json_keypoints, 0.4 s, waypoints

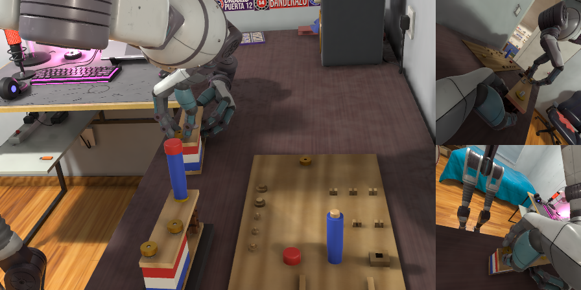R 549 37 112, 0 -2 -100, -85 53 -1, 15, tips 20 38 152, 34 74 154, 9 73 154. L 581 199 44, -69 -61 -38, -67 74 1, 39, tips 22 -27 153, 29 -85 154, 6 -88 154. Base. Camera 666 -1069 634, -2 89 -46, 100 -2 -10
{"right": {"points": [549.1, 39.1, 232.0, 564.2, 27.6, 112.2, 534.5, 46.1, 111.8], "thumb": [20.4, 37.9, 152.5], "index": [34.1, 73.8, 154.1], "middle": [8.8, 72.8, 154.2]}, "left": {"points": [663.5, 272.4, 89.4, 560.9, 220.5, 44.1, 600.2, 176.8, 43.4], "thumb": [21.8, -27.4, 153.1], "index": [29.2, -84.8, 154.0], "middle": [6.3, -88.3, 154.2]}, "base": [0.0, 0.0, 0.000]}

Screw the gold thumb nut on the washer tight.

{"right": {"points": [549.7, 37.4, 231.9, 552.3, 26.4, 112.0, 545.6, 45.7, 111.8], "thumb": [22.3, 47.7, 150.0], "index": [33.1, 69.4, 152.8], "middle": [8.3, 67.1, 152.0]}, "left": {"points": [663.5, 272.3, 89.0, 565.9, 215.0, 43.6, 595.2, 182.3, 43.1], "thumb": [21.7, -39.0, 151.1], "index": [29.0, -78.1, 152.5], "middle": [6.6, -82.9, 152.0]}, "base": [0.1, 0.0, 0.000]}
